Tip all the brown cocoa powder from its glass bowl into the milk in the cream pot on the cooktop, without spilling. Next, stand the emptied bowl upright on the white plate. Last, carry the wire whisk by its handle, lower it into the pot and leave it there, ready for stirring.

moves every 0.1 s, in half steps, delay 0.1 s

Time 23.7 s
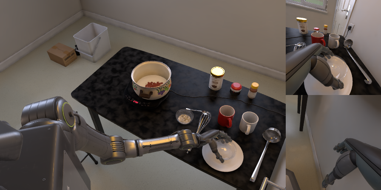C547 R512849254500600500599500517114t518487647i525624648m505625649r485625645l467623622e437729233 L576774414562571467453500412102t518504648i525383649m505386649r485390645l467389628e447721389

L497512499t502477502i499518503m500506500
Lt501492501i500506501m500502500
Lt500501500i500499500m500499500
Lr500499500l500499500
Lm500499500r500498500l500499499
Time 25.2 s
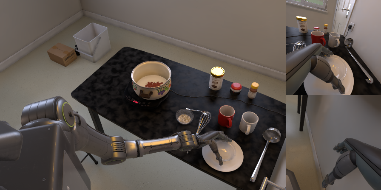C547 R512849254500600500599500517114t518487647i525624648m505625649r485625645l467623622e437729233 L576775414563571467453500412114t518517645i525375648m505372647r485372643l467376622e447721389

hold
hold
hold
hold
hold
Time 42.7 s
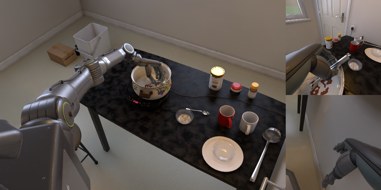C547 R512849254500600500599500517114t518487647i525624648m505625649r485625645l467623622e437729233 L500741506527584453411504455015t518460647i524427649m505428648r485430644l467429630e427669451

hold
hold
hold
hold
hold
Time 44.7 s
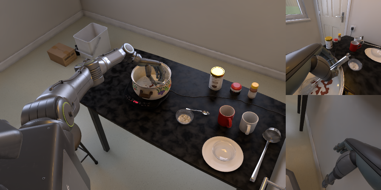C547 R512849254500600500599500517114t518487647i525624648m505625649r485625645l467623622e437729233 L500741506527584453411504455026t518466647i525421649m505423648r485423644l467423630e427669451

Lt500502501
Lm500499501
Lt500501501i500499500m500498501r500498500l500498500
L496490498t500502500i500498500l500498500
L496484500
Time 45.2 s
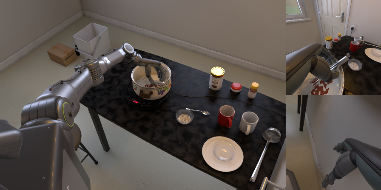C547 R512849254500600500599500517114t518487647i525624648m505625649r485625645l467623622e437729233 L500741506527584453411504455034t518470648i525419649m505418649r485418644l468415630e427669451

L491470505
L489456509
L488436512
L488416512
L492394510499500498500
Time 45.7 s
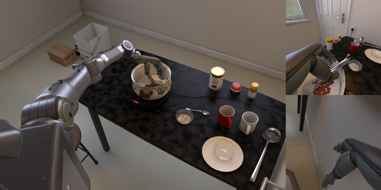C547 R512849254500600500599500517114t518487647i525624648m505625649r485625645l467623622e437729233 L499734508527584453411504455037t517472648i525417649m505417649r485417644l468414630e423665454

L491378505
L494372501
L496378498
L498400497
L500424496
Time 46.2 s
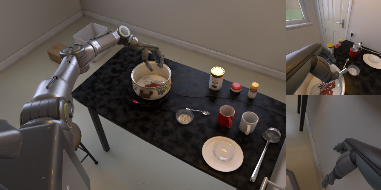C547 R512849254500600500599500517114t518487647i525624648m505625649r485625645l467623622e437729233 L498714510527584453411504455037t517472648i525417649m505417649r485417644l468414630e414653457

L498452497
hold
hold
hold
hold
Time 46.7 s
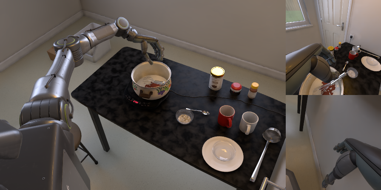C547 R512849254500600500599500517114t518487647i525624648m505625649r485625645l467623622e437729233 L498704510528584453411504455037t518472648i525417649m505417649r485417644l468414630e411646459

hold
hold
hold
hold
hold
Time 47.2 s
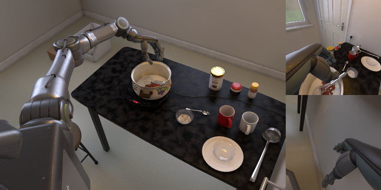C547 R512849254500600500599500517114t518487647i525624648m505625649r485625645l467623622e437729233 L498704510528584453411504455037t518472648i525417649m505417649r485417644l468414630e411646459

hold
hold
hold
hold
hold
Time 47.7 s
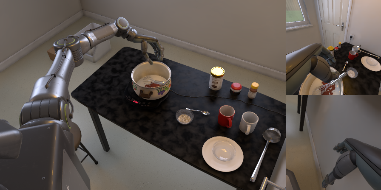C547 R512849254500600500599500517114t518487647i525624648m505625649r485625645l467623622e437729233 L498704510528584453411504455037t518472648i525417649m505417649r485417644l468414630e411646459

hold
hold
hold
hold
hold
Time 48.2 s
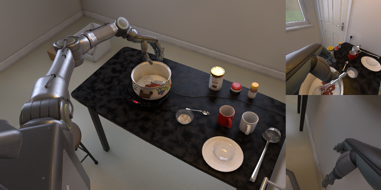C547 R512849254500600500599500517114t518487647i525624648m505625649r485625645l467623622e437729233 L498704510528584453411504455037t518472648i525417649m505417649r485417644l468414630e411646459

done
